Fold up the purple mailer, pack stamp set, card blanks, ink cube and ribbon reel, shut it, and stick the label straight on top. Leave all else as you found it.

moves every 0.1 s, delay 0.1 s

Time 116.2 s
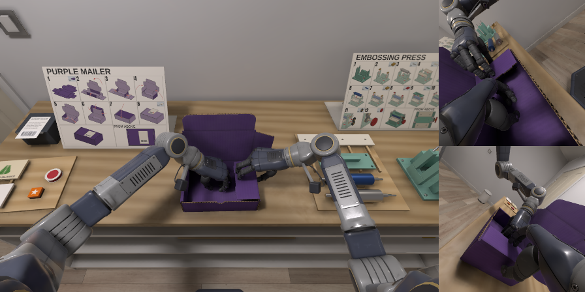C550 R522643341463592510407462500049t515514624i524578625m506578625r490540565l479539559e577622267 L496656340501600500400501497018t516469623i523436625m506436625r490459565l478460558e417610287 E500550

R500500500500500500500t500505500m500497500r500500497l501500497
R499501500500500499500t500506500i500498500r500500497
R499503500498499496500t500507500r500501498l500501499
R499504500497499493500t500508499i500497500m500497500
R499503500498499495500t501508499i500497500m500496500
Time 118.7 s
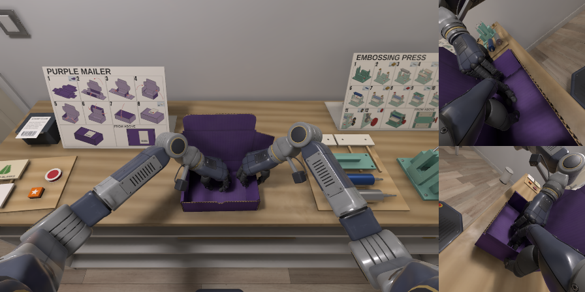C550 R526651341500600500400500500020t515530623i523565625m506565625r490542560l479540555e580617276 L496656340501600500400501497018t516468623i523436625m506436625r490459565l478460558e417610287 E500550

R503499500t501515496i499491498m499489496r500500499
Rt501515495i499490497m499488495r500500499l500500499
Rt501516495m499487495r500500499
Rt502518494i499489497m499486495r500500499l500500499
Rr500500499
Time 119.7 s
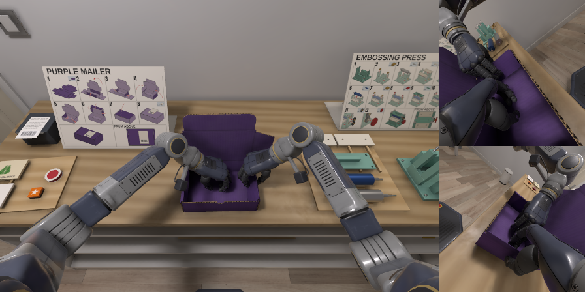C550 R526650341498600500400498500015t515533623i523563625m507563625r490542558l478541552e580617276 L496656340501600500400501497018t516469623i523436625m506436625r490459565l478460558e417610287 E500550

R504498500500500511500
R503501501501501506500t503523491i499486495m499484493l500500499
R502504501501501500500i499487496r500500499
R501507501500501496500
R501509501499500494500
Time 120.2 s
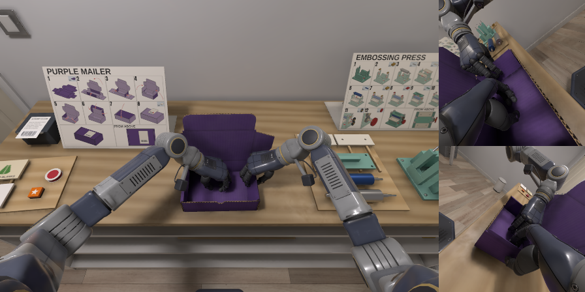C549 R526650341487599501401487500013t515533623i524561625m507562625r489544556l478542551e581618274 L496656340501600500400501497018t516468623i523436625m506436625r490459565l478460558e417610287 E500550

R501511501499500494500
R500513501499501493500
R500515501499501493500m499489495
R500516501499500494500
R500518500498500495500
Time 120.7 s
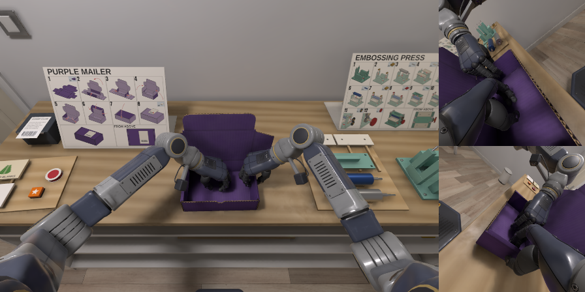C549 R526651342500600502400500500008t515535623i523557624m507558624r490544555l478542551e581617277 L496656341501600501400501496018t515468623i523436625m506436625r490459565l478460558e417610288 E500550

R500519500497501496500
R500519500497501497500
R500520500i499495498m499494497
hold
R501519500
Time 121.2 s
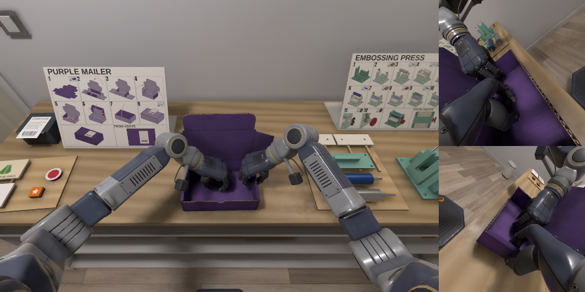C549 R526652342506600504400506500004t516534623i522553622m507554622r490543553l478542551e581616278 L496656341501600501400501496018t515468623i523436625m506436625r490459565l478460558e417610288 E500550

hold
hold
hold
R501519500496501502500t502521492i500498499m499497498
R501520500496501503500t501518494i500499500m499498499
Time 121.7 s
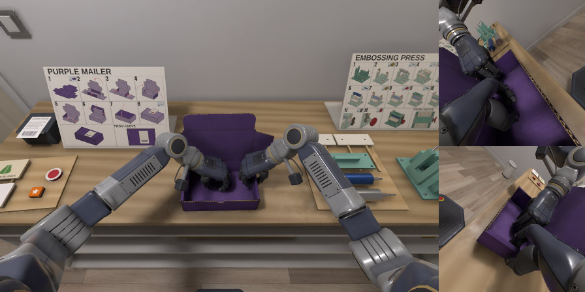C549 R526652342506600504400506499005t516534623i522553622m506554622r490543553l478542551e581616278 L496656341501600501400501496018t515468623i523436625m506436625r490459565l478460558e417610288 E500550

R501520500496501504500t501515495i500501500m500499500
R502520500t501514495m500500501
Rt501514496i500502500m500501500
Rt501513496i500502501m500501500
hold
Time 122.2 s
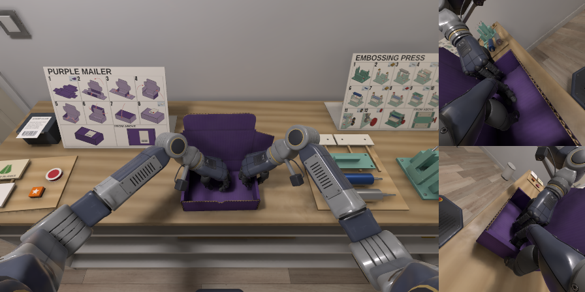C549 R526653342504600505400504499007t516532623i522555623m506554622r490543553l478542551e581617277 L496656341501600501400501496018t515468623i523435625m506435625r490459565l478460558e417610288 E500550

R502519500495501502500t501512497
Rm500501501
hold
hold
hold
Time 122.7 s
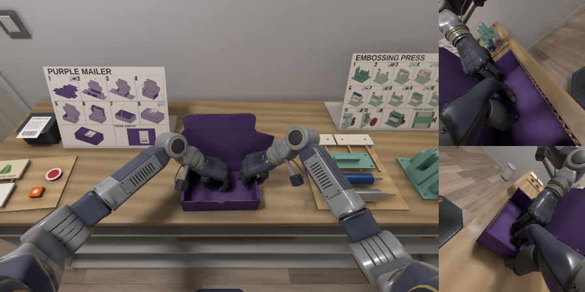C549 R526653342503600504400503499009t516531624i522556623m506555623r490543552l478542551e581617277 L496656341501600501400501496018t515468623i523435625m506435625r490459565l478460558e417610288 E500550

hold
Rt501512497
hold
hold
hold
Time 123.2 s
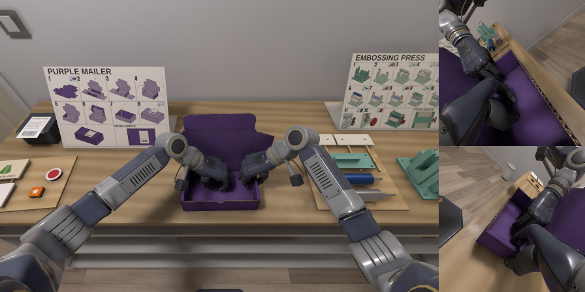C549 R526653342503600504400503499010t516531624i522556623m506555623r490543552l478542551e581617277 L496656341501600501400501496018t515468623i523435625m506435625r490459565l478460558e417610288 E500550

hold
Ri500501500
hold
hold
hold
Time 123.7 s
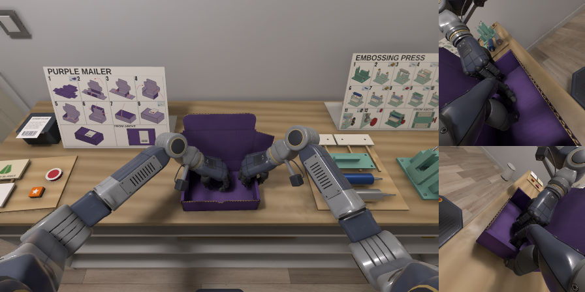C549 R526653342503600504400503499010t516531624i522557623m506555623r490543552l478542551e581617277 L496656341501600501400501496018t515468623i523435625m506435625r490459565l478460558e417610288 E500550

hold
Rr500500502
Rt500510497i500501500m500502500l501500501
Rt500504499i501505501m500506501r500499506l501499504
Rt500498500i501509502m500510502r500498510l501498507
Rt499496500i501509502m500510502l501498505
Rt499496500r500498512
Rr500499513l500500502
Rt500499500r500499514
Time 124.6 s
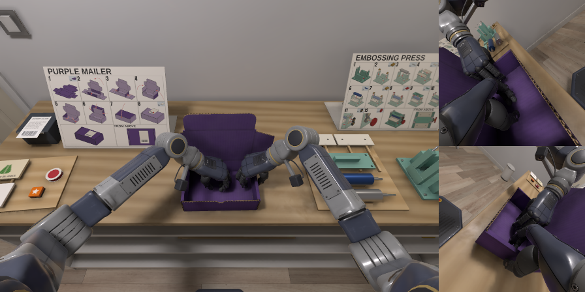C549 R525653342503600504400503499025t515527624i524567626m506566625r490541553l478539557e580617277 L496656341501600501400501496018t515468623i523435625m506435625r490459565l478460558e417610288 E500550

Rr500499515
R505514499495501501500r499500516l501500501
R505509499495501502500r499500517
R505505500495501502500r499501517
R503503500t500501500l501500501
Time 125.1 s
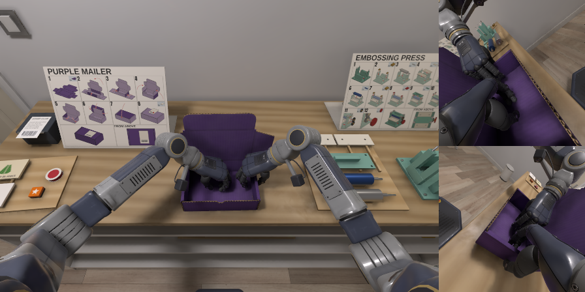C549 R526652342501600504400501500027t515526624i524567626m506567625r490540559l478539559e581617276 L496656341501600501400501496018t515468623i523435625m506435625r490459565l478460558e417610287 E500550

R503499501r500503516 L499509499
R502495501r500504514 L498504499
R500490501 L497494499e496495502
R498484499r499503507 L496482499e493492504
R498478498r500500499 L495469498t500502500i501500500m500499500r500500502l500500501e492490505
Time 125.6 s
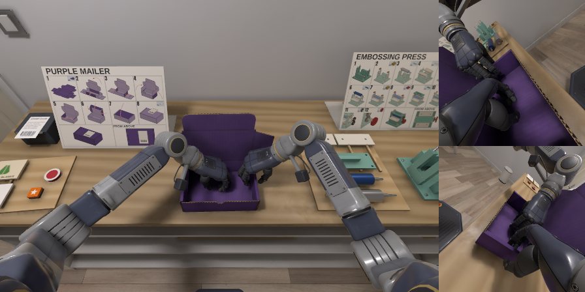C550 R527648341500600501400500500026t515527624i524567626m506567625r490543577l479539560e581616276 L495655339500600500400500497022t515471624i523433625m506435625r490459565l478460558e416609286 E500550

R499475497r500498492 L493463498e492488506
R500477498r501497490 L492466498i500501500e492488506
R500482499r500498492 L492472499l501501501e493490505
R500488500 L494482500e495493504
Rr500500498 L497493500
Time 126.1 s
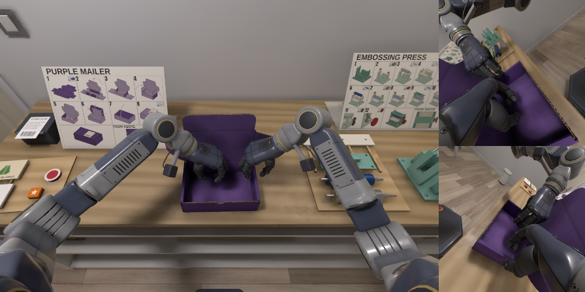C550 R526636340500600500400500500026t515527624i524567626m506567625r490541570l479539560e583613280 L491638339500600500400500497024t515473624i524434626m506434625r490459566l478461560e411604289 E500550

Rr500500498 L499499499
Rr500500498
hold
R500500499r500500499
hold
R500500498 L501501498
hold
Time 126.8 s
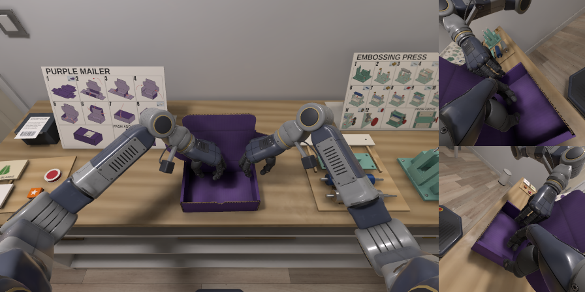C550 R526635340500600500400500500026t515527624i524567626m506567625r490541567l479539560e583612280 L491636339500600500400500497024t515473624i524434626m506434625r490459567l479461560e411603289 E500550

hold
R501499499t500499500i500501500m500501500 L500499498t500501500i500499500m500499500
R503495499t500493500i500507500m500507500 L497495498t500510500i500490500m500490500
R507492498500501501500 L490492498500498500500t500518500i500482500m500482500
R515493493501507502500e508504487 L472493494500489500500t500524500i500476499m500479500
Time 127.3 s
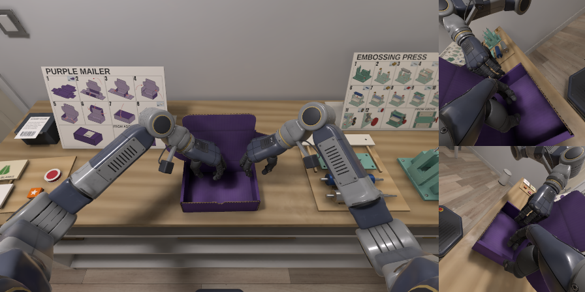C550 R527634340500600500400500501033t515523624i524571626m506571625r490541567l479539560e583612280 L490635338500600500400500496034t515477624i524429626m506429625r490459567l479461560e410603289 E500550

R524496486502513503500 L454495489500480500500t501524501i500474500m500475500
R534496480503519504500 L445495486500477500500t501519500i500480500m500480500
R542495476504524504500 L444495486500476500500t500512499e481513450
R545496475504525505500 L445496487500476500500e487511451
R545497476504525505500 L446497488500476500500e493510454
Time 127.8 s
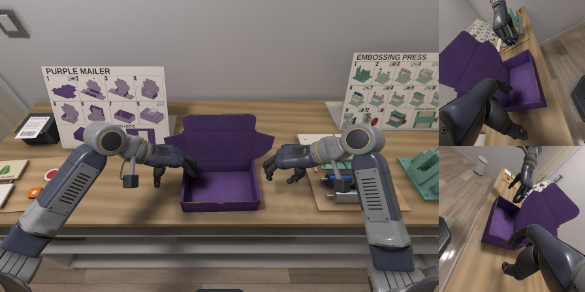C550 R545631331494600507406492533039t515520624i524574626m506574625r490541567l479539560e584621261 L463632333501600501409501458094t515507624i524398626m506398626r490459567l479461560e400609268 E500550

R545497477503525505500 L446497488499476501500
R545496476503525505500 L445497487499476501500t500501500m500499500
R545496476503526505500 L444497487499476501500
R545496476503526505500 L446496487499477501500
R545497475503525504500 L454497489500481500500
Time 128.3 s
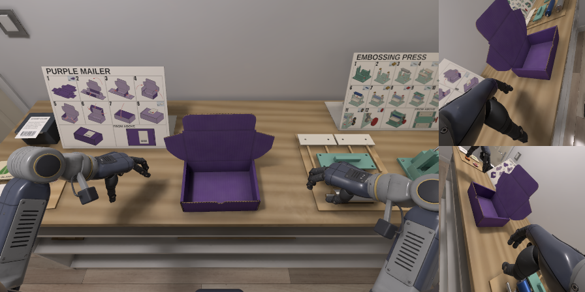C550 R570628319489598519435478573039t515520624i524574626m506574625r490541567l479539560e566630242 L433630327500600500438500422096t515509624i524399626m506397626r490459567l479461560e400615244 E500550

R544497476503524504500 L465498492500485500500e503500483
R537497480503521504500 L475498494499489501500
R529498484502517503500 L482499496499492501500
R522499489501512502500 L491499498
R515499492501508502500
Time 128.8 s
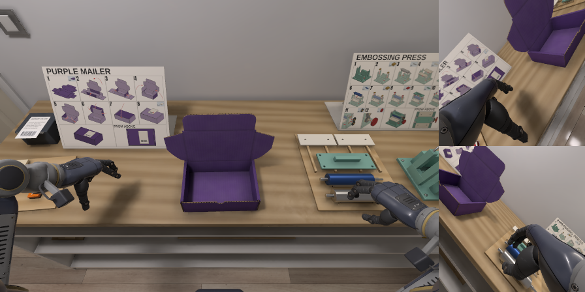C550 R590627309491595529470470591039t515520624i524574626m506574625r490541567l479539560e554631240 L417629323500600500458500409096t515509624i524399626m506397626r490459567l479461560e402616235 E500550

R508499495501504501500 L500500499
hold
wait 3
L501499499
L501498499
hold
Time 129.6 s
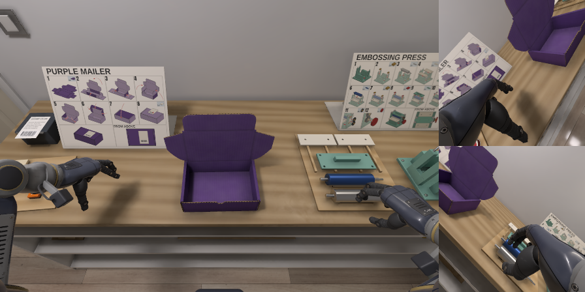C550 R593626307492595530475469592039t515520624i524574626m506574625r490541567l479539560e554631240 L417629323500600499458500409096t515509624i524399626m506397626r490459567l479461560e402616234 E500550

hold
hold
B501504500
B503515500
B505530500
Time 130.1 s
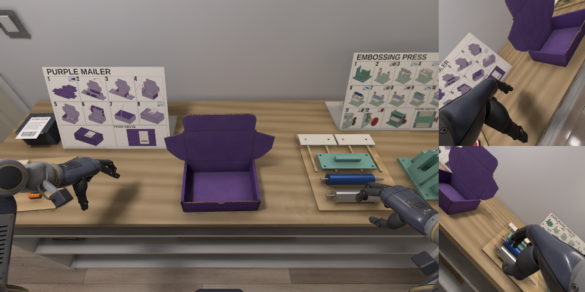C550 R593627307492595530475469592039t515520624i524574626m506574625r490541567l479539560e553631240 L417629323500600500458500409096t515509624i524399626m506397626r490459567l479461560e401616235 E500550

B507543500
B508550501
B509551501
B508545500
B506535500
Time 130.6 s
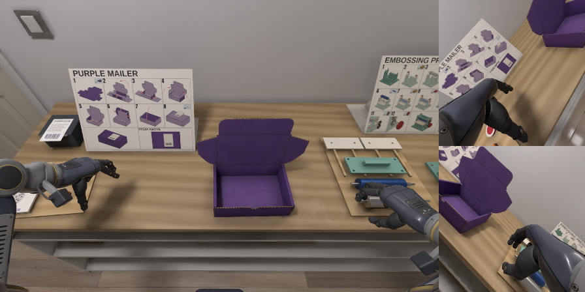C550 R593626307492595530475469592039t515520624i524574626m506574625r490541567l479539560e558631240 L417629323501600500458500409096t515509624i524399626m506397626r490459567l479461560e406616234 E500550

B503521500
hold
hold
hold
hold
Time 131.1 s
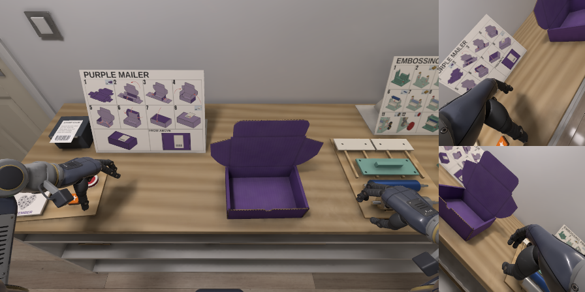C550 R593627307492595530475469592039t515520624i524574626m506574625r490541567l479539560e554631240 L417629323500600500458500409096t515509624i524399626m506397626r490459567l479461560e401616235 E500550

hold
hold
hold
hold
hold
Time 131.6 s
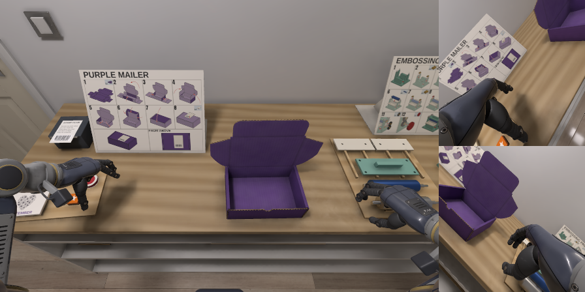C550 R593626307492595530475469592039t515520624i524574626m506574625r490541567l479539560e554631240 L417629323500600499458500409096t515509624i524399626m506397626r490459567l479461560e402616235 E500550

hold
E505500
E524500
E548500
E562500
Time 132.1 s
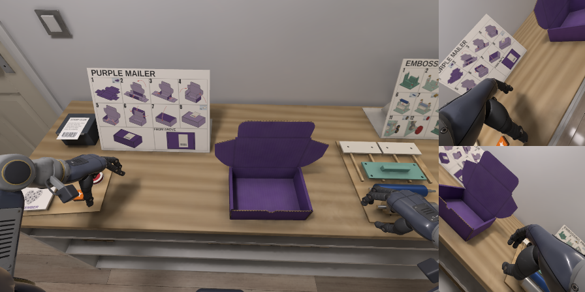C550 R597626302493595530480469593039t515520624i524574626m506574625r490541567l479539560e554631237 L422629328500600499453500412096t515509624i524399626m506397626r490459567l479461560e402616240 E503550

E555500
hold
hold
hold
hold
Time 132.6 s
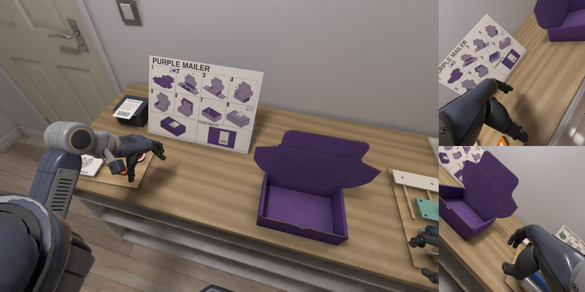C550 R610626279500595531501469595039t515520624i524574626m506574625r490541567l479539560e554631225 L445629342500600499435500424096t515509624i524399626m506397626r490459567l479461560e406616261 E516550

hold
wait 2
L485500504500497500500
L469502510500493500500
L456504514500490500500
L448506516501488500500e491493497
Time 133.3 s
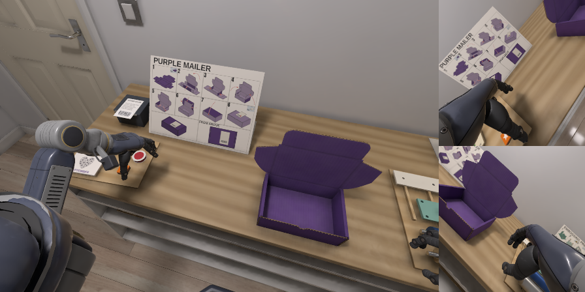C550 R610626278500595531501469595039t515520624i524574626m506574625r490541567l479539560e554631225 L439629345500600499438499421096t515509624i524399626m506397626r490459567l479461560e405615261 E516550

L446508517501488500500
L445509517500488500500
L446510516500488501500
L446511516501488501500e491491505
L446512515501488501500e490490506
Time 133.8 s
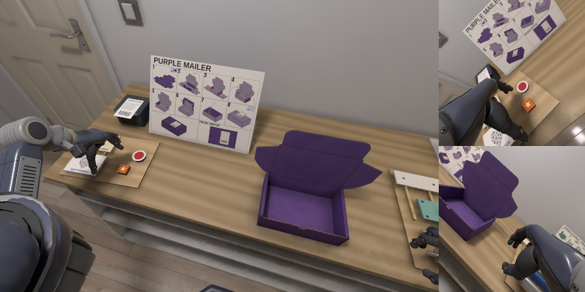C550 R610626278500595531501469595039t515520624i524574626m506574625r490541567l479539560e554631224 L406635355500600499460500408096t515509624i524399626m506397626r490459567l479461560e401611261 E516550

L447513514501488501500e491490509
L456513512500489501500
L466511509500492501500
L476508506501494501500
L483505504501496501500
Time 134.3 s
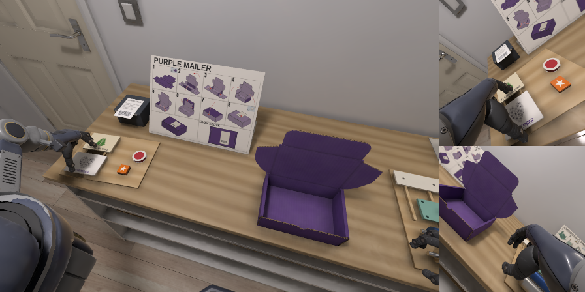C550 R610626278500595531501469595039t515520624i524574626m506574625r490541567l479539560e554631224 L381642362500600499478499402096t515509624i524399626m506397626r490459567l479461560e397606266 E516550

L492503501
L498500500500499500500
hold
hold
L502512499
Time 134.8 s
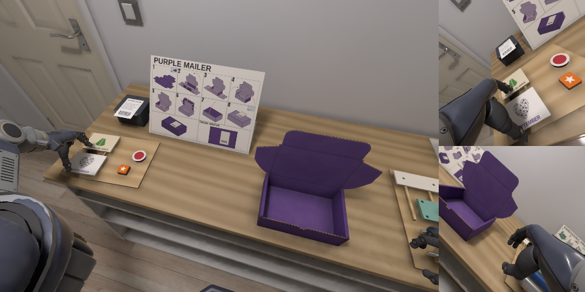C550 R610626278500595531501469595039t515520624i524574626m506574625r490541567l479539560e554631224 L378643364500600500481500402096t515509624i524399626m506397626r490459567l479461560e396606268 E516550

L502525499
L502524499
L501516499
L500511499
L500507499e500500499
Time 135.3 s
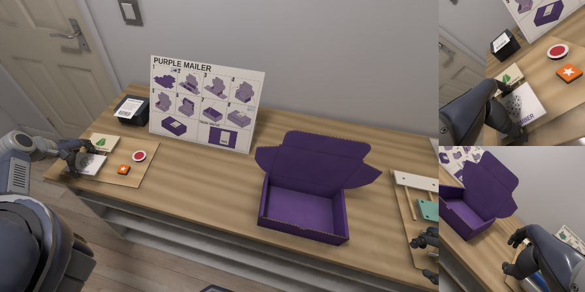C550 R610626278500595531501469595039t515520624i524574626m506574625r490541567l479539560e554631224 L378654364500600499481500402096t515509624i524399626m506397626r490459567l479461560e399609268 E516550

L501503499
hold
hold
Lt500494501i500502500m500505500
Li500502500
Lt500495500i500501499
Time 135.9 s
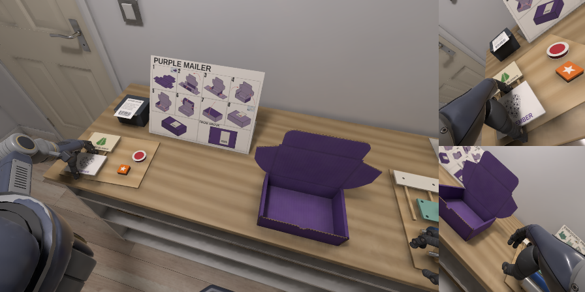C550 R610626278500595531501469595039t515520624i524574626m506574625r490541567l479539560e554631225 L378655364500600500481500402094t515508624i523400626m506398625r490459567l479461560e399609267 E516550

Lt500502499i500494498m500505500
Lt500502500m500506500
hold
Lm500506500
Lm500506501
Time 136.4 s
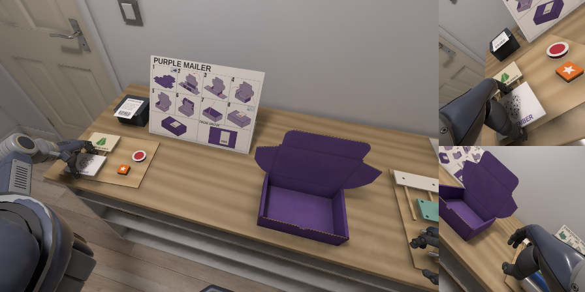C550 R610626278500595531501469595039t515520624i524574626m506574625r490541567l479539560e554631224 L378655364500600500481500402091t515507624i523401626m506402625r490459567l479461560e399609267 E516550

Lm500506501
Lt500501500m500506501
hold
Lm500505500
Lm500505500
L500501498m500505500
Lm500505500
hold
Lm500505500
Lm500505501
hold
Lm500505501
Lt500496501i501497499m500502500r500500499l500500499
Lt500492502i501499500m500504500r500500497l500500498
Lt500488503i500501501m500507500l500500497
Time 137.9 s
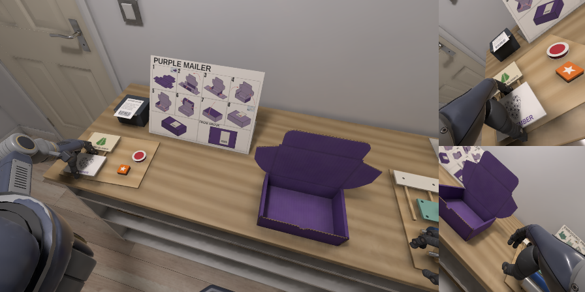C550 R610626278500595531501469595039t515520624i524574626m506574625r490541567l479539560e554631224 L378655364500600500481501402089t515508624i523401626m506406625r490459566l479461560e399609267 E516550

Lr500500497l501500497
Lr500500497
Lt500493501l501499497
Lm500509500r500500497
Lm500508500l500500498
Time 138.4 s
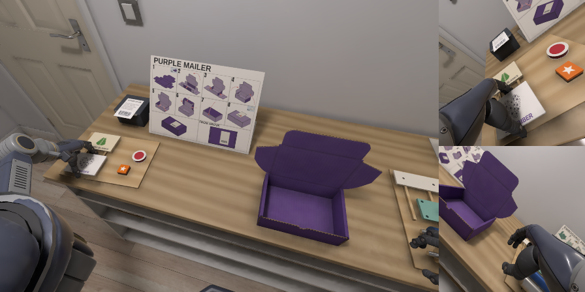C550 R610626278500595531501469595039t515520624i524574626m506574625r490541567l479539560e554631225 L378655364500600500481500402084t515503626i523402626m506405625r491460562l480461556e399609268 E516550

Lt499493501i500501501r499500497l500500498
hold
L500499499m500509500r500499497l500499498
L500496499
L500491499
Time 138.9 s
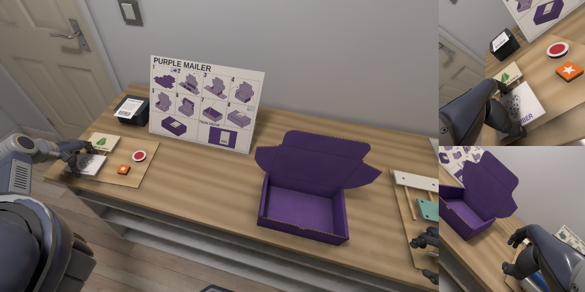C550 R610626278500595531501469595039t515520624i524574626m506574625r490541567l479539560e554631224 L378655364500600500481500402083t515503625i523402627m506406625r490460558l479460553e399609267 E516550

L500485499t500492501r499499499l500499499
L500480499
L501477499
L501482499i500499500r500499499l500499499
L500491499
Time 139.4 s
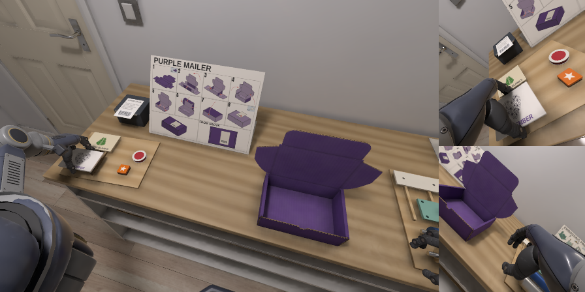C550 R610626278500595531501469595039t515520624i524574626m506574625r490541567l479539560e554631224 L378647364500600500481500402083t515503625i523403627m506407626r490458557l478459551e397607267 E516550

hold
hold
hold
L515492495500503500500
L530484490500507500500e502504490
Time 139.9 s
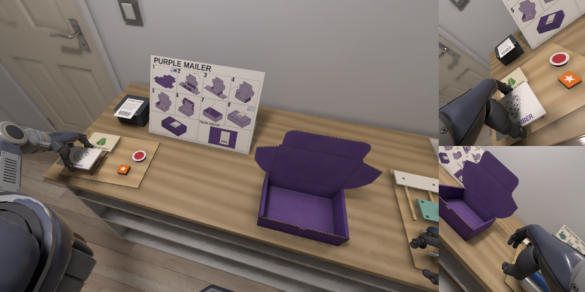C550 R610626278500595531501469595039t515520624i524574626m506574625r490541567l479539560e554631224 L379644363500600499481500402083t515503625i523402627m506407626r490458556l478458551e397606267 E516550

L542481487501510500500e504506487
L551483484500511500500e507509488
L555488483500512500500e510511490
L557493482500512499500e513512491
L557496482500512499500e522519496
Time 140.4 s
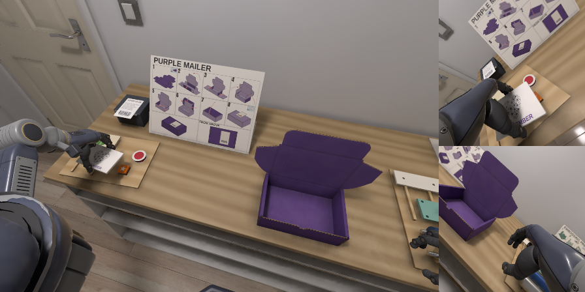C550 R610626278500595531501469595039t515520624i524574626m506574625r490541567l479539560e554631224 L405636356500600501461500408083t515503625i523402627m506407626r490458556l478458550e400611261 E516550

L556496481500511500500e534526501
L556496481499511500500e540526504
L557497480499511499500e535520502
L557498480500511499500
L556497480500511500500
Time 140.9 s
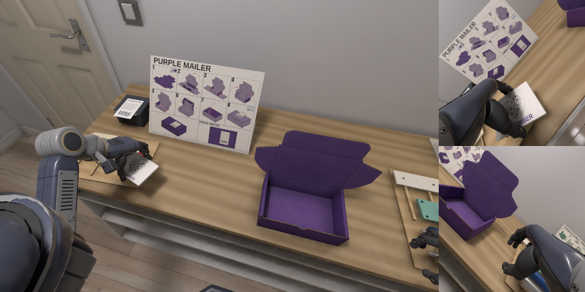C550 R610627278500595531501469595039t515520624i524574626m506574625r490541567l479539560e554631224 L436635345500600500443500418083t515503625i523402627m506407626r490458556l478458550e418623260 E516550

L556497480499511500500
L556498481499512500500e514506500
L557498482500512499500e511504502
L556498482500512499500e508502506
L556499483500513500500e503500512
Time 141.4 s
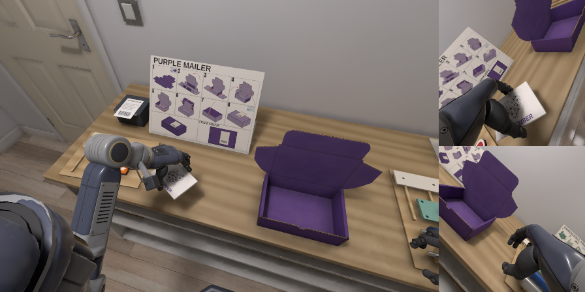C550 R610626278500595531501469595039t515520624i524574626m506574625r490541567l479539560e554631224 L468634335500600500426500433083t515503625i523402627m506407626r490458556l478458550e428627260 E516550

L556499484500514500500e498498519
L557499485500515499500e495495528
L557499487500516499500
L556499489500519499500
L554500491500521499500
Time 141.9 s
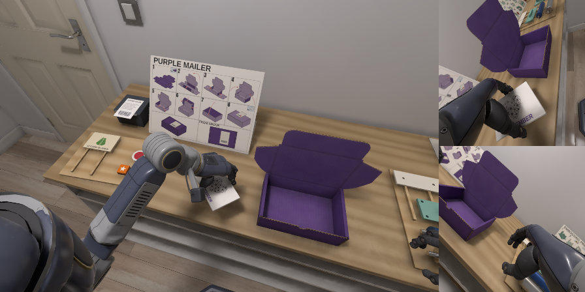C550 R610626278500595531501469595039t515520624i524574626m506574625r490541567l479539560e554631225 L500634327499600500410499457083t515503625i523402627m506407626r490458556l478458550e427625274 E516550

L549500493500523499500
L542499495501525499500
L538499496501526499500
L538499496500525499500
L545500496500521499500e530478536
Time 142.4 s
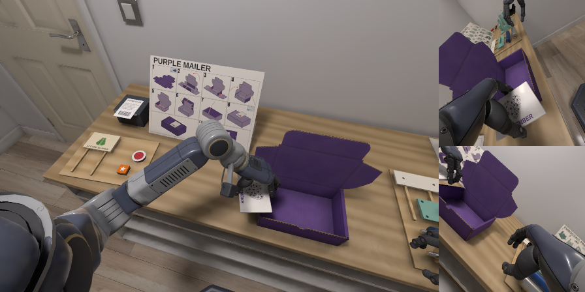C550 R610626278500595531501469595039t515520624i524574626m506574625r490541567l479539560e554631224 L525634323499600500400499503083t515503625i523402627m506407626r490458556l478458550e433615299 E516550

L552502497500517498500e538478531
L551513497500510499500
L543524498
L525531499
L508532500
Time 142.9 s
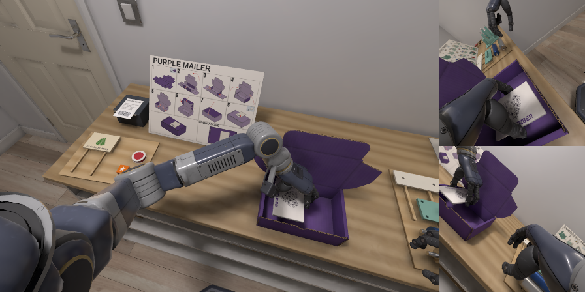C550 R610627278500595531501469595039t515520624i524574626m506574625r490541567l479539560e553631224 L551642321498600500403499524083t515503625i523402627m506407626r490458556l478458550e453607312 E516550

L499529501
L498524501
L499518500
L499512499500500499500
L499505500
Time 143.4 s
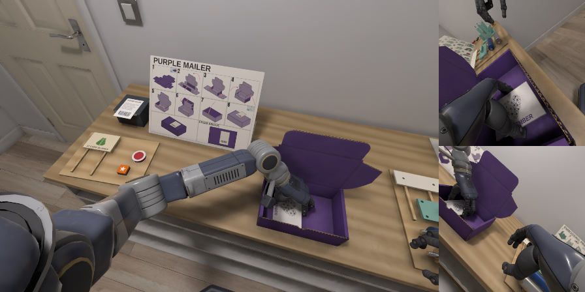C550 R610627278500595531501469595039t515520624i524574626m506574625r490541567l479539560e553631224 L552656321499600500403500524083t515503625i523402627m506407626r490458556l478458550e454611308 E516550

hold
hold
hold
Lt499496501m500503500
Lt500499500m499500500
Lt500501500i500498500m500498500
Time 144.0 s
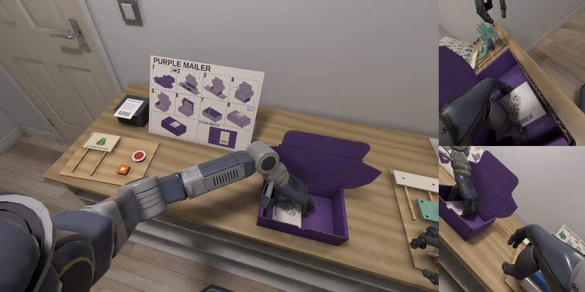C550 R610627278500595531501469595039t515520624i524574626m506574625r490541567l479539560e554631224 L552656321501600500403501524084t515504625i523402627m507407625r490458556l478458550e454612307 E516550

Lt500502499m500497500
Lt500503500m500496501
L499501499
Lt500501500m500496500
Lm500496500
